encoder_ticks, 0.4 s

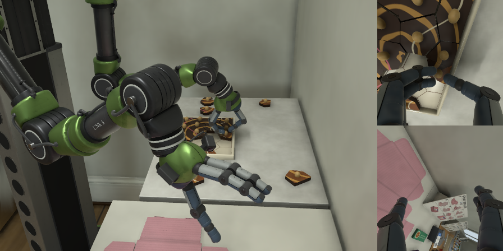R joints 1 34 92 0 -108 -1, 775 -233 267, 85 -1 -53, 53 1 85, 126, tips 0 -75 146, 12 74 147, -12 74 147. L joints 21 -11 118 -10 -69 -164, 417 366 26, -2 -1 -100, 81 58 -3, 11, tips 0 14 129, 12 -14 131, -12 -14 131. Torso joints 646. Base. Camera 1006 -660 687, -52 71 -47, 82 57 -4
2060,2433,3094,2044,823,2037,126,0,-75,146,12,74,147,-12,74,147,2284,1917,3386,1933,1265,177,11,0,14,129,12,-14,131,-12,-14,131,646,0,0,2048

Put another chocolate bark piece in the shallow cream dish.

2060,2434,3092,2044,824,2037,126,0,-75,146,12,74,147,-12,74,147,2216,2002,3354,1865,1184,274,21,0,19,129,12,-19,130,-12,-18,130,646,0,0,2048
